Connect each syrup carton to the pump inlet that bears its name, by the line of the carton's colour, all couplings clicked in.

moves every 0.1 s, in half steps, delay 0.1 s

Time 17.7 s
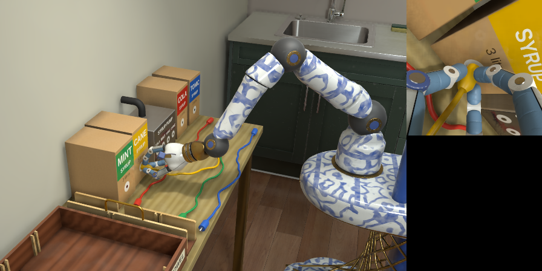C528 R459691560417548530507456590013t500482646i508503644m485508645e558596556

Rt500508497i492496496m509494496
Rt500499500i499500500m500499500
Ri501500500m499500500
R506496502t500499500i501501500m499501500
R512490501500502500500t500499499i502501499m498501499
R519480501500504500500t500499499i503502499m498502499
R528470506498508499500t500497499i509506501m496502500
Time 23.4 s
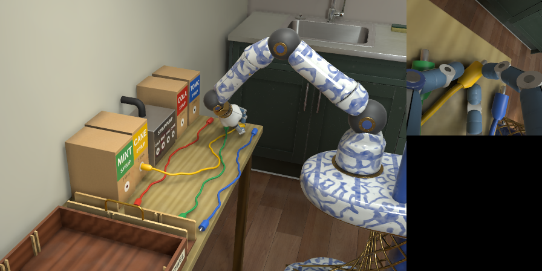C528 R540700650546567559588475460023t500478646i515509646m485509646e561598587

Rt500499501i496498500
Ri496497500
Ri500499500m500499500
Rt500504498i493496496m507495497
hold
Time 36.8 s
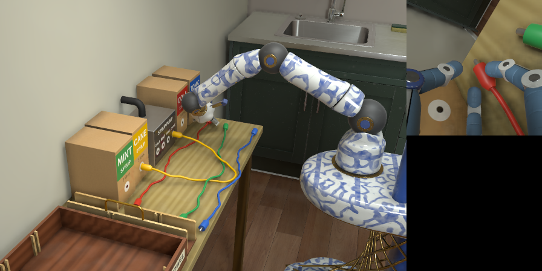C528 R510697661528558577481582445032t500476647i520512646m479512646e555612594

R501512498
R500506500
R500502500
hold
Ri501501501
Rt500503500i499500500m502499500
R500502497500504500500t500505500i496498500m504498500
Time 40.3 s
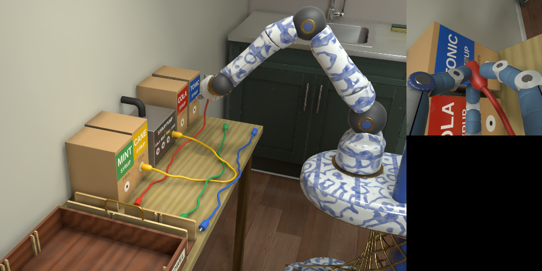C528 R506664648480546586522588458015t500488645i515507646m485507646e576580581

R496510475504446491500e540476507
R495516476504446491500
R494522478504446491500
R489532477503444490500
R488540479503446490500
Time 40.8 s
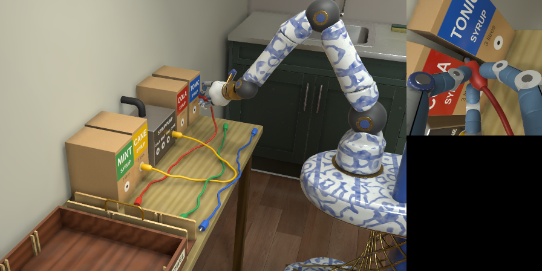C528 R504668641445547569545586478015t500488645i515507646m485507646e585575582

R486552482503446490500
R485564484501450488500t500511494i480492488m520493489
R484570488500460490500
R485566494500470490500
R487556498499480492500
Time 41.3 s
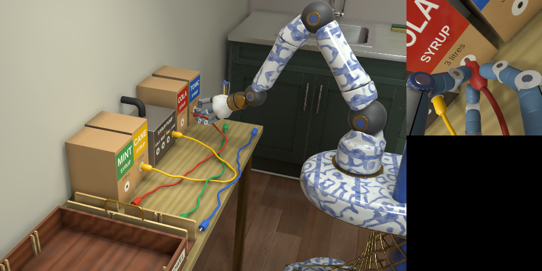C528 R500684635426553543558581501014t500488645i515507646m485507646e585579595

R490542500498488493500
R493522500
R497506500
Rt500510495m520494490
R502500501500498500500
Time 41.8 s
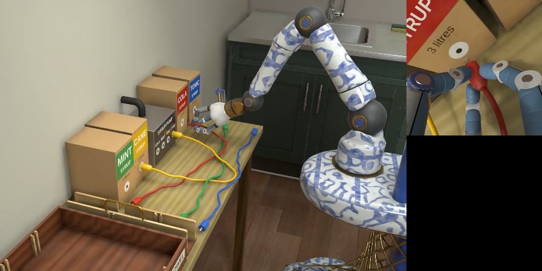C528 R498691635426556537561579504014t500488645i515507646m485507646e582585601

hold
R500500500m521494489
hold
R492500501
R486500502500500503500
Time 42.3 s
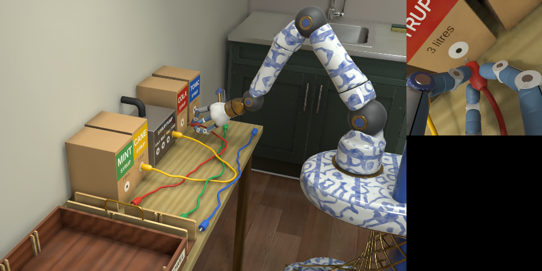C528 R498692635425556536561579505015t500488645i515507646m485507646e582585602

R483500503
R483498503500498503500
R484498505
R482500507
R481500506
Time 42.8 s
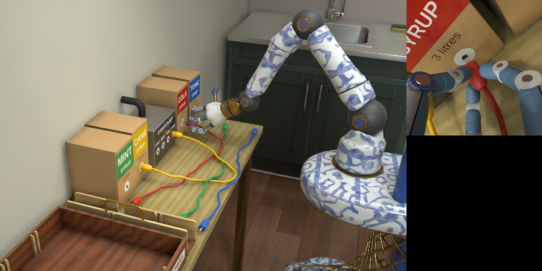C528 R493692636424555535560580506015t500488645i515507646m485507646e581587603

R484498505
R489498504
hold
hold
R489500504
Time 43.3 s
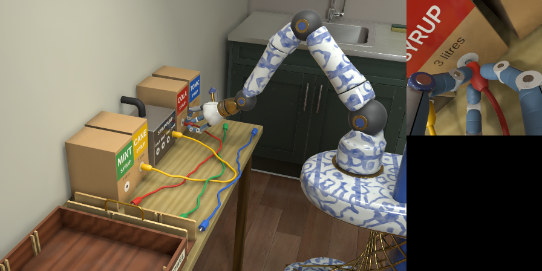C528 R491692637424555535560580506014t500489645i515508645m485508646e580588603

R485498507
R482498507
R480498507t500508496i480490489
R478498509
R476498509t500509495i482488490m519488489
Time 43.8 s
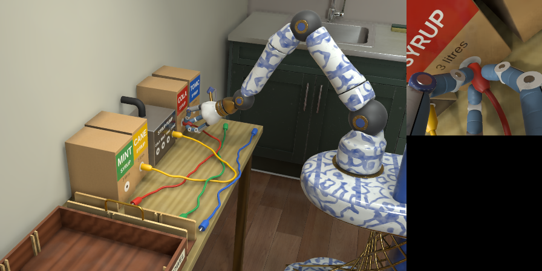C528 R489691637424555535560580505014t500491644i515510645m485510646e579588603

R473498510
R473498510
hold
Rm519489490
R492502504
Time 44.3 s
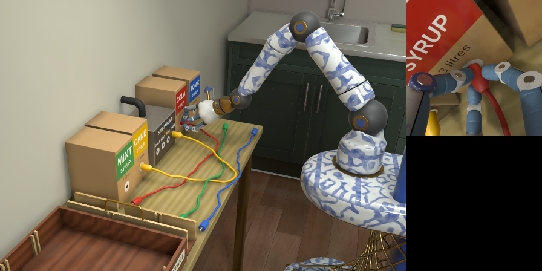C528 R487691638425555535561579505014t500491644i515510645m485509645e578589603

R499502502
R497502500i482489490
hold
hold
R503500500
R507500498
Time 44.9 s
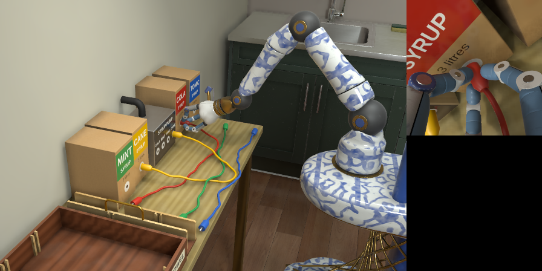C528 R488691638424555535560580505014t500490644i515509645m485508645e578589603

R507500498
Rt500512493i482492490m518493490
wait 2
R504498498t500506497i490496496m510496496
Rt500499500i500499500m500499500
Ri501500500m499500500
R507496498t500499500i501501500m499501500
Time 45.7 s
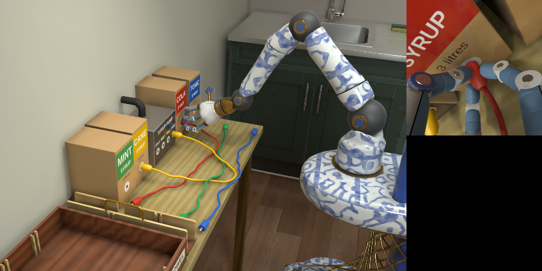C528 R488691638424554535560580506016t500488645i516507646m484507646e579589604

R507492498504500505500t500498499i501501499m499501499
R508490496507500510500i502502499m498502499
R510484490510498517500t500492501i504503500m495504500e500500500
R513476482515494521500t500492502i503503501m496504501
R513466465525484526500t500493502m498503501
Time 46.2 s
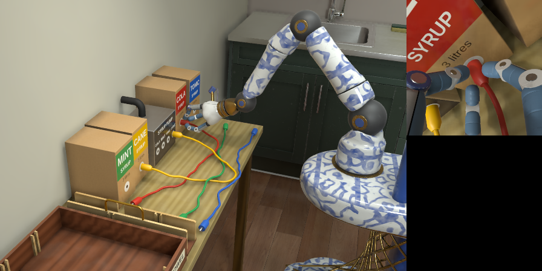C528 R490689637420548537554583509023t500484645i519509646m481508646e579588603

R509462447534476528500t500496501
R501464428542468524500i500501500
R490468416548462516500
R480474409550460507500t500499500
R473480405550460502500
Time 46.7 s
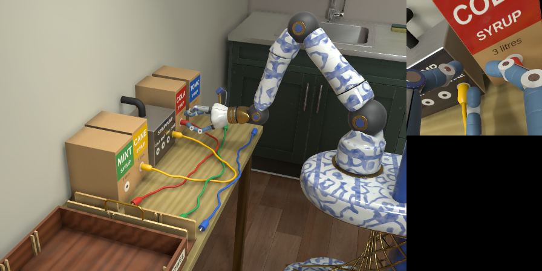C528 R491679622406520527531583546031t500477647i520511647m479511647e577589603

R470486406549460501500e475502467
R467490406550458500500e476500462
R466492405551458498500
R463494408550460497500
R465496409548460498500
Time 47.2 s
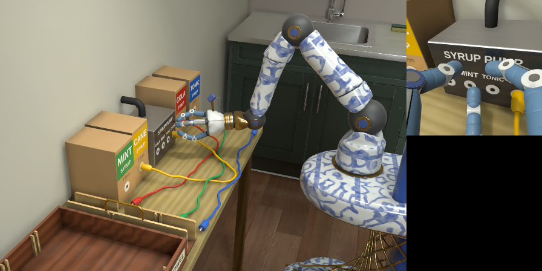C528 R483675596401514499506553585032t500476647i520512646m479511647e571589594

R465498409548460498500
R465502409548458498500
R467502413548458498500
R469506415548458498500
R470508413547458497500e489498457
